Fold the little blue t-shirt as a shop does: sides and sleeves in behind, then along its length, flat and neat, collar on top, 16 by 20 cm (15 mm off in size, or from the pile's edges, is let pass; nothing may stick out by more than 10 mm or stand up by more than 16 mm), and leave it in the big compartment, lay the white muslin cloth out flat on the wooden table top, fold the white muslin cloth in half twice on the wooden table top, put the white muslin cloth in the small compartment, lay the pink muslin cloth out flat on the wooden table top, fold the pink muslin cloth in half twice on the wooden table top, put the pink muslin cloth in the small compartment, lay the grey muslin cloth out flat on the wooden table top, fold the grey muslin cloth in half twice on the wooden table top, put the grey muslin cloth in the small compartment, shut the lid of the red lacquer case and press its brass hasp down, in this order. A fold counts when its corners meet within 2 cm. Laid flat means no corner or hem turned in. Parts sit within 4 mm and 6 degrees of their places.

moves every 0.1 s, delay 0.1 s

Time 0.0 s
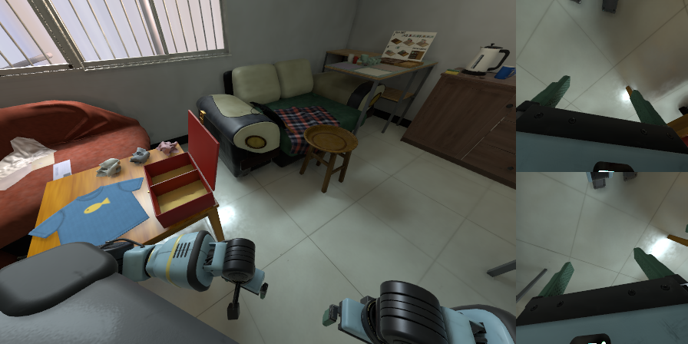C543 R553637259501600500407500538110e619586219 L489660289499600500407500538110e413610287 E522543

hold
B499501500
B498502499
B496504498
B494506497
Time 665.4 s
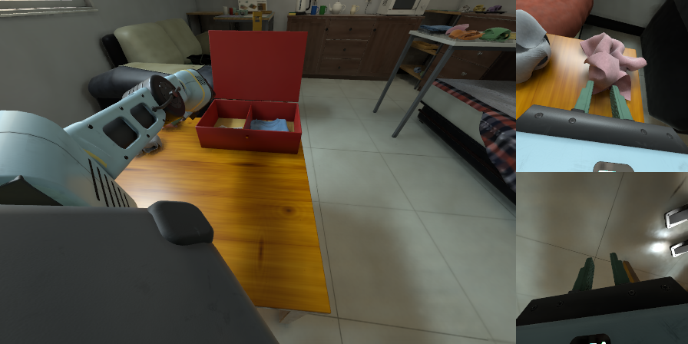C545 R585636212500600500409500458030e595568136 L406600429425565513517500599031e441545347 E550545

L494506501
L496505501
L497503501
L498502500
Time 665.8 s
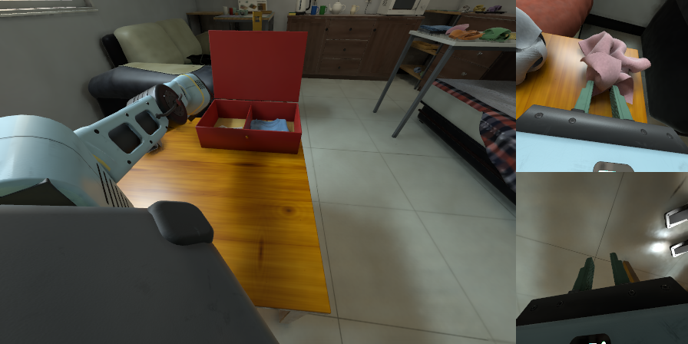C545 R585636212500600500409500458030e595568136 L404602429425565513517500598031e442550347 E550545

hold
hold
hold
L497500500
L495500500
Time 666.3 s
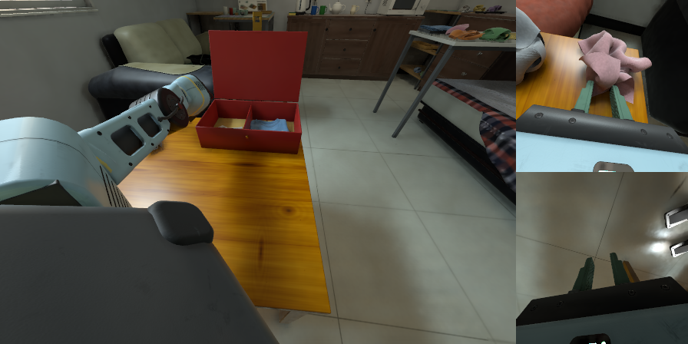C545 R585636212500600500409500458030e595568136 L403602429425565513517500598031e442550347 E550545

L494500500
L494501500
hold
hold
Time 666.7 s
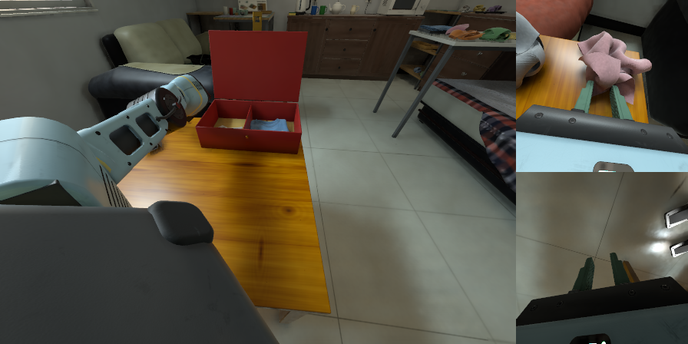C545 R585636212500600500409500458030e595568136 L400602429425565513517500599031e441550347 E550545

hold
hold
L500500500500500500490
L500500500500500500490
L500500500500500500490
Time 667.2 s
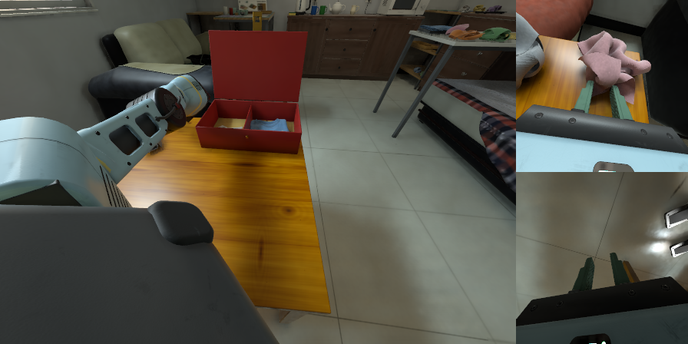C545 R585636212500600500409500458030e595568136 L400602429425565513517500598021e441550347 E550545

hold
L500500500500500500493
hold
hold
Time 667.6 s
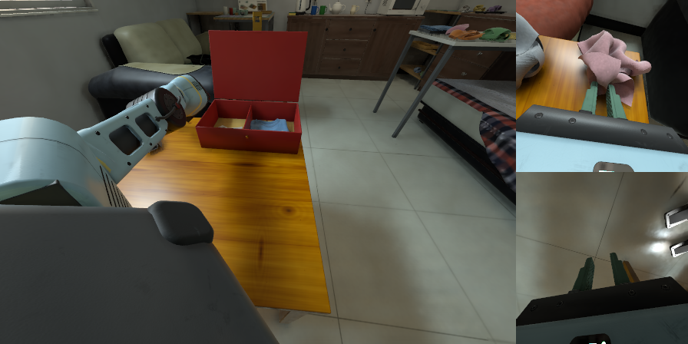C545 R585636212500600500409500458030e595568136 L400602429425565513517500598014e441550347 E550545

hold
L500500500500500500494
hold
L500500500500500500495
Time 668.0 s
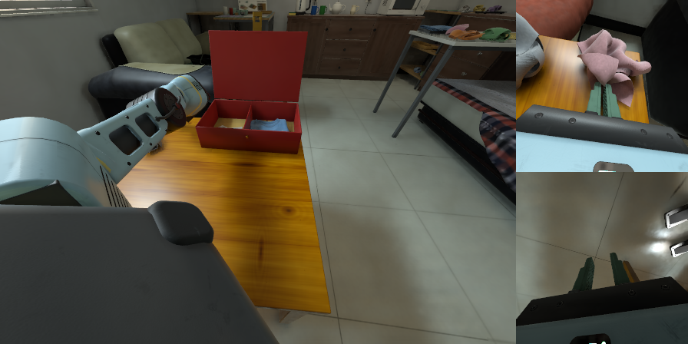C545 R585636212500600500409500458030e595568136 L400602429425565513517500598006e441550347 E550545

hold
hold
hold
L500493501501501499500
L500488500503501497500
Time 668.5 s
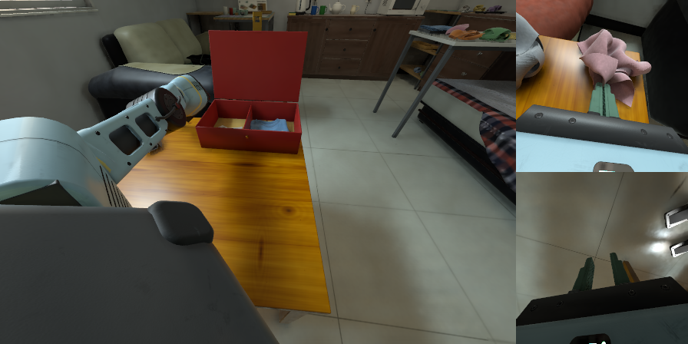C545 R585636212500600500409500458030e595568136 L401602429425565513518500598002e439547347 E550545

L499483497504502494500
L500481496505503493500
L502477496505503491500e456469490
L502473496505503490500e454479485
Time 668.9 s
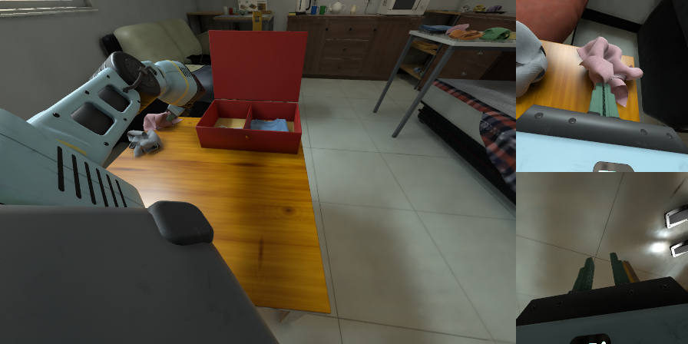C545 R585636212500600500409500458030e595568136 L401594428431570520521492597002e424529345 E550545

L502470495506502489500
L502470494505501488500
L502470493504501488500
L502471493504502488500
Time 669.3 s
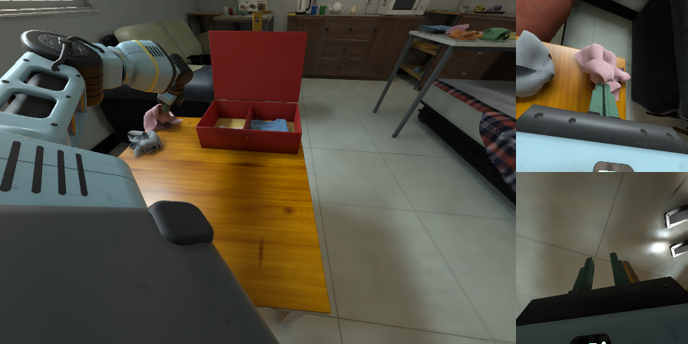C545 R585636212500600500409500458030e595568136 L401582426445579528521481596002e406526338 E550545

L502471492504502489500e469521485
L502472491504501489500
L502477492503500491500
L501483494502500494500
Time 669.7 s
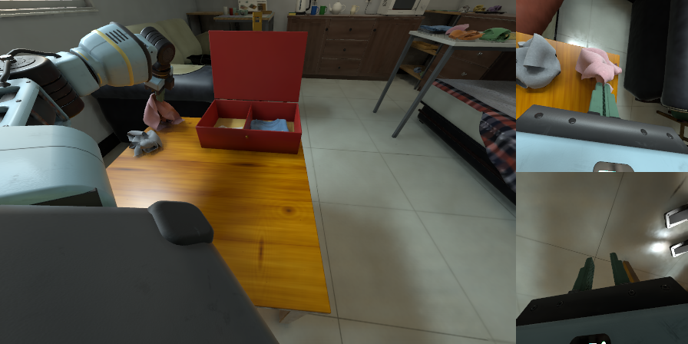C545 R585636212500600500409500458030e595568136 L403570422461585534519471594002e395536333 E550545

L500490496501500496500
L499495499501500498500
L500499500
hold
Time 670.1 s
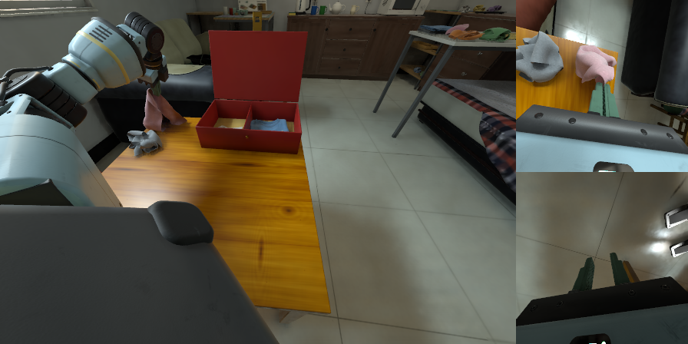C545 R585636212500600500409500458030e595568136 L403566421465587535518469593002e394539332 E550545

hold
hold
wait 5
L500499500
R500497500 L499497500
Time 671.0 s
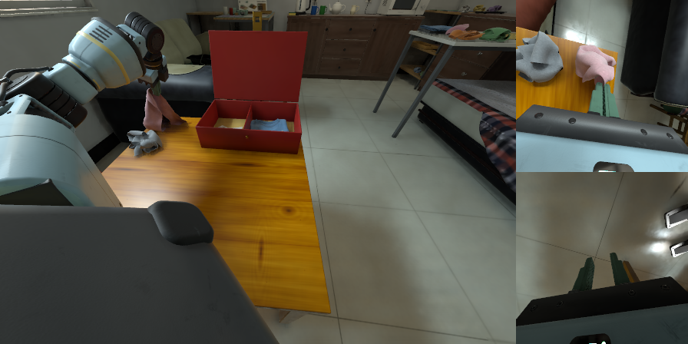C545 R585636212500600500409500458030e595568136 L403566421465587535518469593002e395539332 E550545

R500492500e496499499 L499492500e499489499
R500487500e493495498 L500487500e498479498
R500483500e493489498 L500482499e497471497
R500479500e493485499 L500480499e497468497
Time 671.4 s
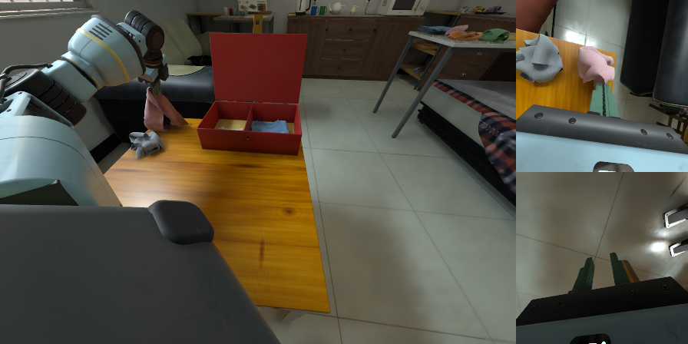C545 R586636213500600500409500458030e594570136 L404566422465586536518469593002e395535332 E550545

R500475500500500499500e493482498 L500475500e498462496
R500472500e494480498 L500473499500500499500e499458496
R500475500e494481499 L500475500e499461496
R500479500e494481499 L500479500e500465497
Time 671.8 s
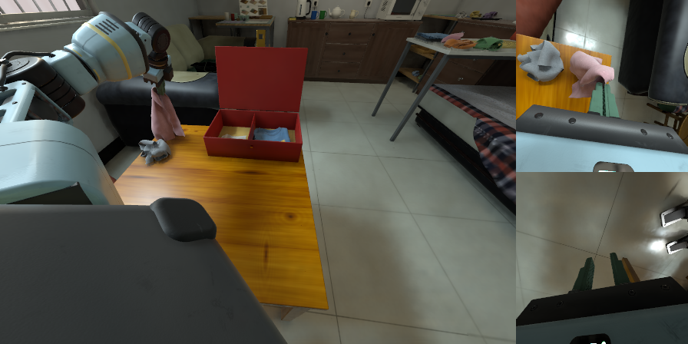C545 R589635215501600501409501458030e595573138 L407566424465587536518468593002e397529334 E550545

R500479501e494481499 L500479500e501466498
R501478501e495480499 L500477500e501466498
R500480500e495480499 L500479500e501469498
R500480500e495480499 L500480500e501470498
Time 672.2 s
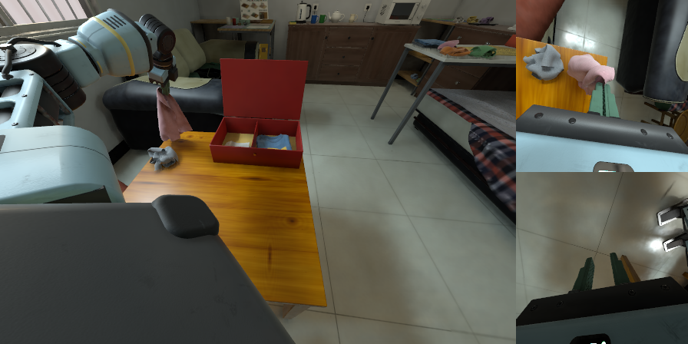C545 R592637218501600500409501458030e595575141 L410567427465587536518468593002e401526335 E550545

R500479500e495480499 L500479500e502469498
R500480500e495481499 L500480500e502471499
R500479500e495481499 L500480501e503473499
R500479500e495481499 L500479500e503473499
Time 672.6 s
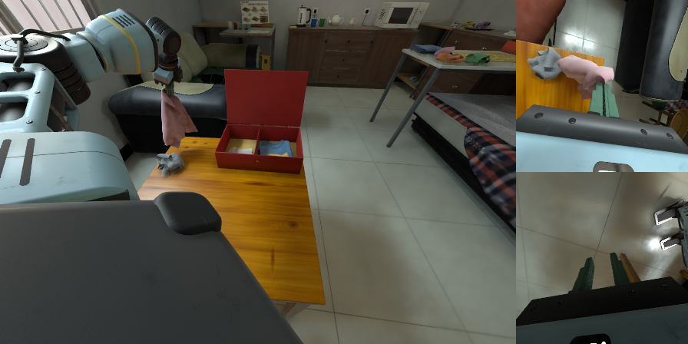C545 R595639220501600500409501458030e596578143 L412569429465587536518468593002e405524337 E550545

R500479500e496481500 L501479500e502474499
R500479500e496481500 L500479500e503475499
R500480500e496482499 L500480500e503476499
R500480501e496482499 L501480500e503477500
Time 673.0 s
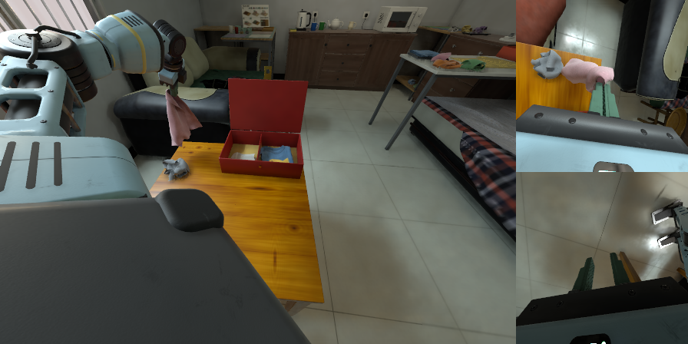C545 R598640222501600500409501458030e597580145 L415570431465587536518468593002e408522339 E550545

R500480500e496482500 L500480500e503477500
R500480500e496483499 L500480500e503477500
R500480500e497483500 L500479500e503478500
R500481500e497484500 L501481501e503480500
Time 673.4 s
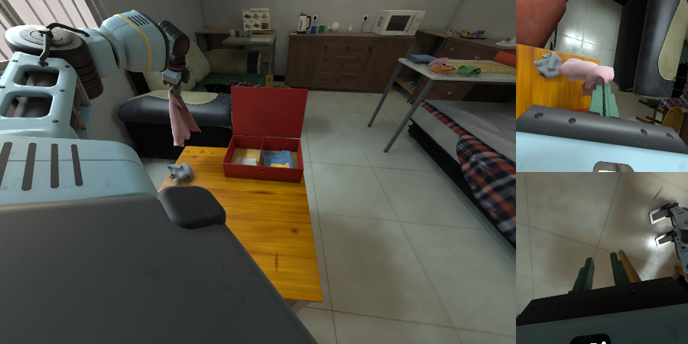C545 R600640224501600500409501458030e597581147 L417571433465587536518468593002e412522340 E550545

R500482500500500501500e496485500 L500482500e503481500
R500483500e496485500 L500483500e502481500
R499485500e496485500 L500485500e502482500
R499490500e496490500 L500490500500500501500e502486501
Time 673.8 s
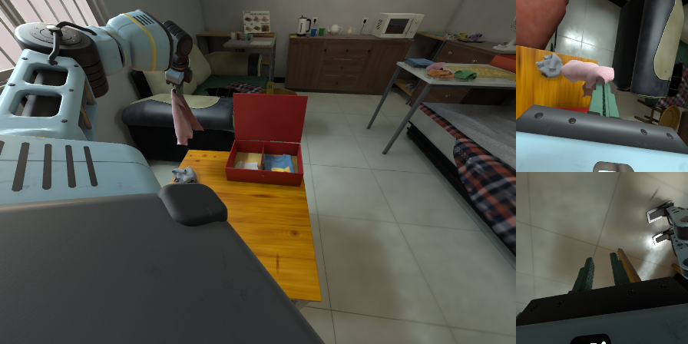C545 R601641225500600500409500458030e598583148 L419571435465587536518468593002e414522341 E550545

R500495500e496496500 L500494500
Re498501500 L500498500
L500500500
hold
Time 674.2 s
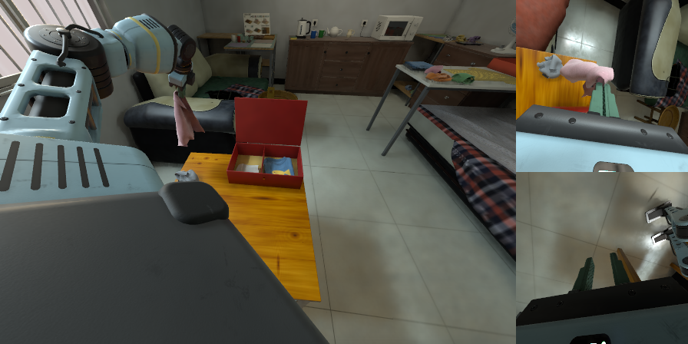C545 R602643226500600500409500458030e597586149 L420573435464586536518469593002e415523342 E550545

hold
hold
L502499493500500499500
L505499484499500497500
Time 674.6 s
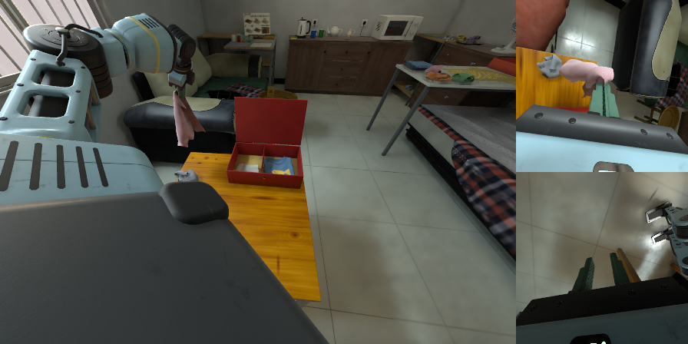C545 R602642226500600500409500458030e597586149 L420573435465586536518469593002e413524341 E550545

L509500474499501495500e469522489
L513500466500501494500e464542488
L516500463500500493500
L519500461500500493500
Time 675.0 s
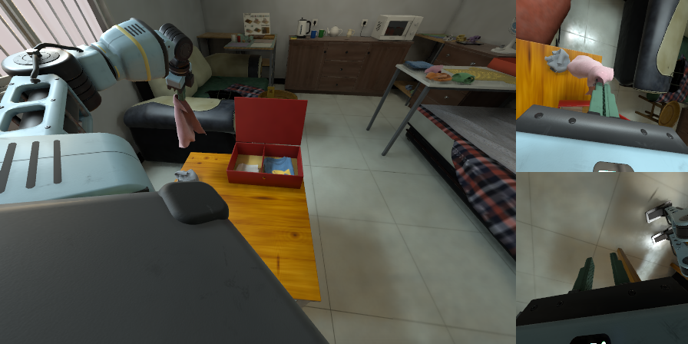C545 R602642226500600500409500458030e597586149 L425573422472589536517468593002e400540337 E550545

L520501461500500493500e495558494
L519501462500500493500
L519501462499500494500e496526492
L520502463499500494500e494515492
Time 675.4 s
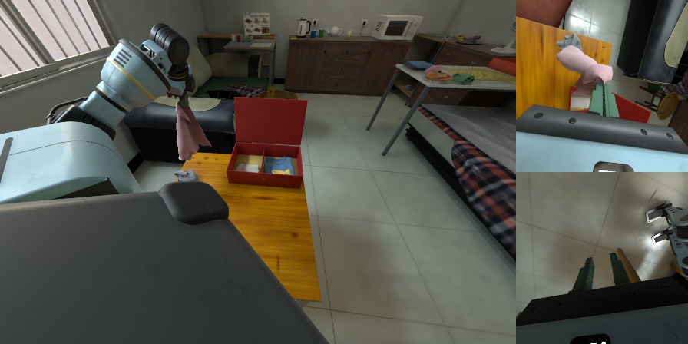C545 R602643226500600500409500458030e597586149 L433573406483591537513465593002e398561334 E550545

L522502464498500493500e491508491
L523503465498501493500e493504493
L524504467497501493500e494498495
L525505468496501494500e493494496
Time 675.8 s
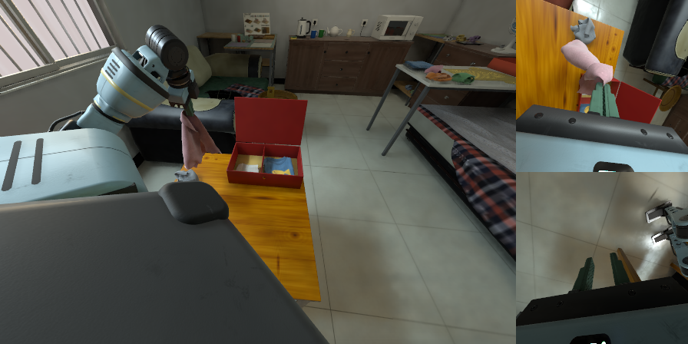C545 R602642226500600500409500458030e597586149 L443574390492593536511465593002e395563331 E550545

L527506468495501494500e493491497
L528508468495501494500e496490499
L529509469495501494500e498492500
L531510470495501494500
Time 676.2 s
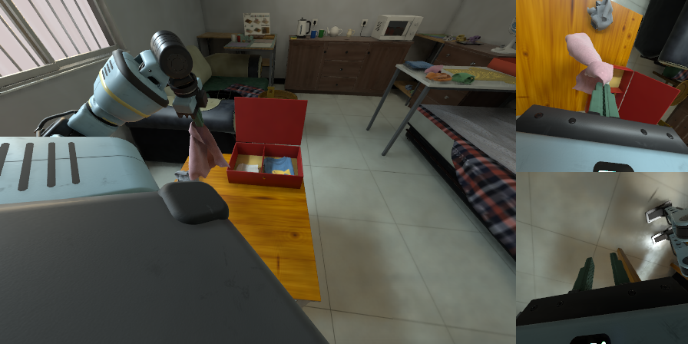C545 R602642226500600500409500458030e597586149 L455576377500595530509470595002e393559330 E550545

L532512471496501494500
L532512472496501494500
L531512473496501494500
L530512476496501494500
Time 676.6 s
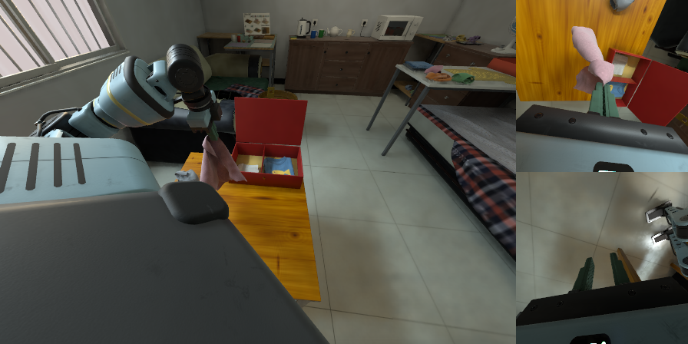C545 R602643226500600500409500458030e597586149 L469581364509596525508474596002e395556332 E550545

L525510482496501495500
L517506488497501497500
L508503494
L502502498
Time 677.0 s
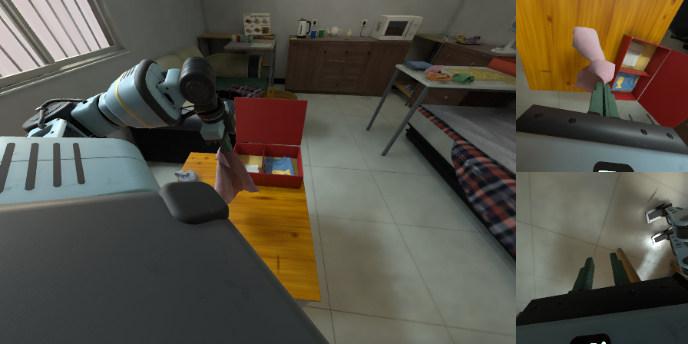C545 R602643226500600500409500458030e597586149 L478585357514597521508478597002e397552334 E550545

L500501500500500499500
L500500500
hold
hold
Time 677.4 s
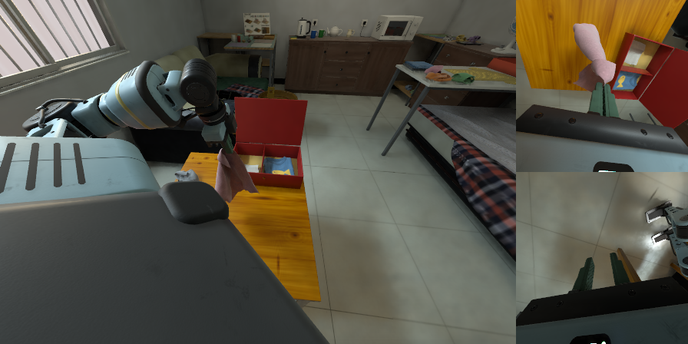C545 R602643226500600500409500458030e597586149 L478585357515597521507478597002e396552334 E550545

L501500500
L503500500 B500500502
L504500500 B500500504
L506500500500501500500 B500500506
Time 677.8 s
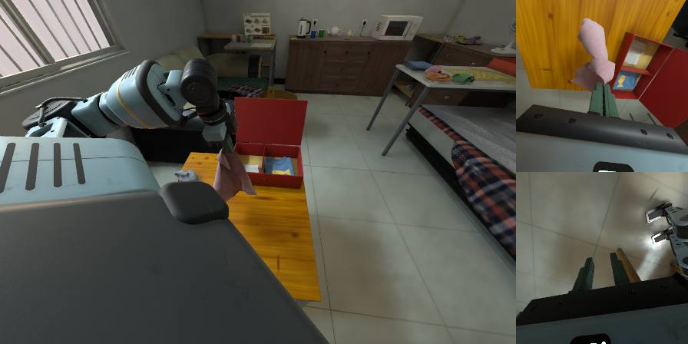C545 R602643226500600500409500458030e597586149 L479585357515597521507478597002e397551334 E550545

L508500500500502500500 B500500507
L509500499500502500500 B500500509
L510500499499502500500 B500500510
L512500499499502500500 B500499512
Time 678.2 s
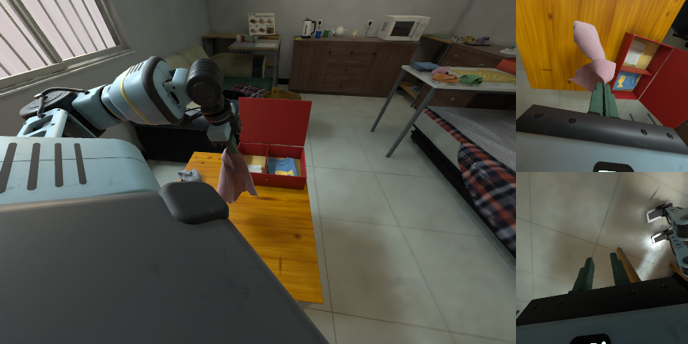C545 R602643226500600500409500458030e597586150 L483585357516597521510478597002e399545336 E550545

L514500499500503500500 B500499513
L516500498500503500500 B500500515
L517499499500503499500 B500500516
L517500499500504499500 B500500517
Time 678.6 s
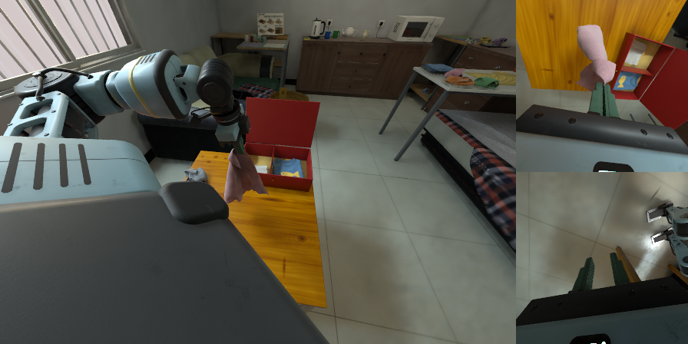C545 R602643226500600500409500458030e598586150 L489585356516597520514478597002e403535338 E550545

L518500498500504500500 B501499518
L520500497500504500500e519480506 B501499520
L522500496500504500500e520482506 B500499521
L521500497500504500500 B500500521
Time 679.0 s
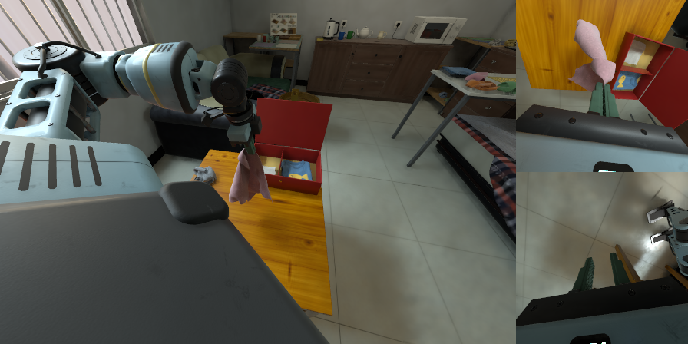C545 R602643226500600500409500458030e597586150 L497585355517597519520478595002e411525341 E550545

L521499496500505500500 B500500522
L523499495500505499500 B500500522
L524500495500504499500 B500499523
L523500494500504500500 B500499524
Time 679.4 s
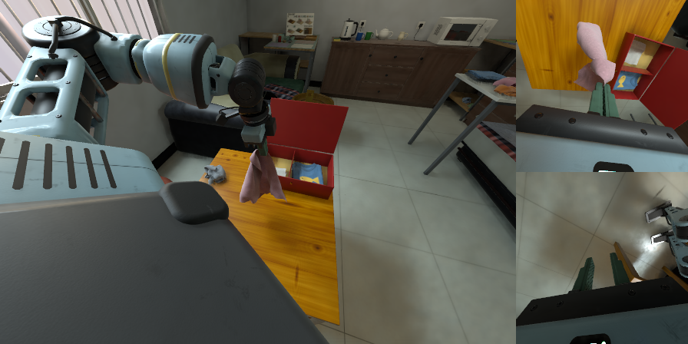C545 R602642226500600500409500458030e598586150 L508585353519597518527478594002e421518343 E550545

L524500494500505500500 B500499524
L524500493499505500500 B500500524
L524500493499505500500 B501500524
L523500493500505499500 B501499524
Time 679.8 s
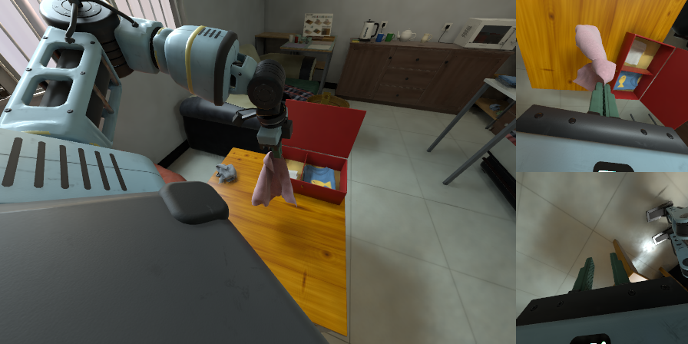C545 R602642226500600500409500458030e598586150 L518585350520597516533478592002e433512344 E550545

L523500493500505500500 B500499524
L523499491500505500500 B500500523
L522500491500505500500 B500500523
L521501492500504500500 B500499523
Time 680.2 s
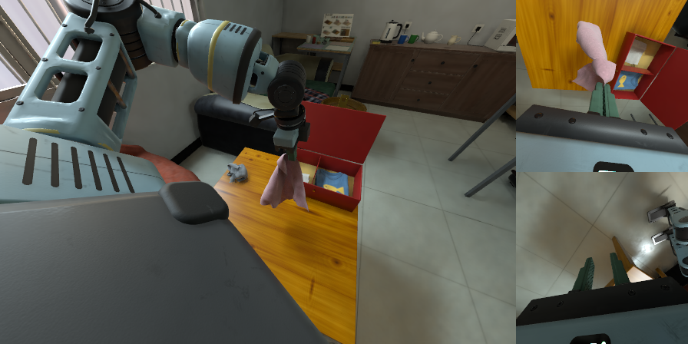C545 R602642226500600500409500458030e598586150 L528585347521597514540478589002e443509344 E550545

L521500491500504499500 B500499522
R500500499 L520499491500504499500 B500500521
L518499491500504500500 B500500520
L517500492500504500500 B500499519
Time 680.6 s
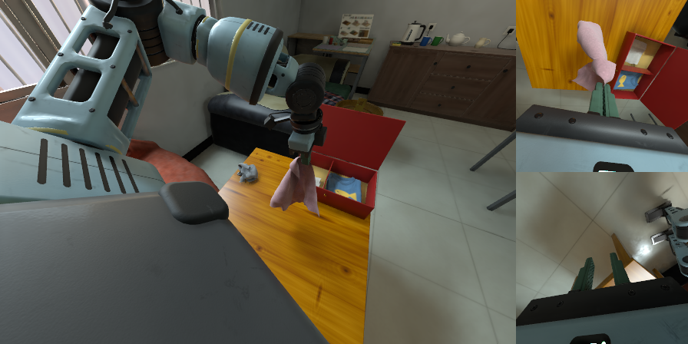C545 R602642226500600500409500458030e598586150 L537585343522597513546478586002e452508343 E550545

L517501492500504500500 B501499518
L516500492500503500500 B501500517
L514500492500503500500 B500500516
L512500493500503500500 B500500515
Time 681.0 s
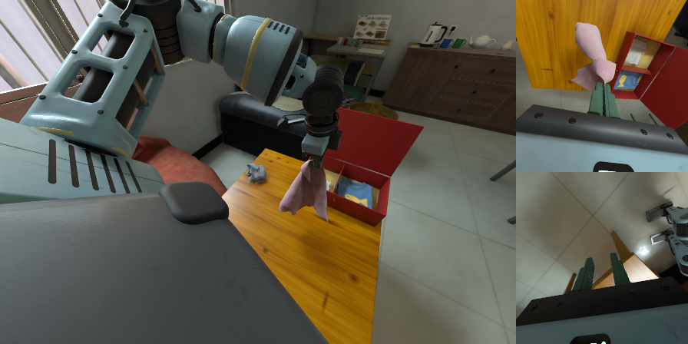C545 R602642226500600500409500458030e597586150 L544585339523597512551478583002e459507342 E550545

L512499493500503500500 B500500513
L511500494 B500499512
L509501495500502500500 B500499510
L507500496 B500500509
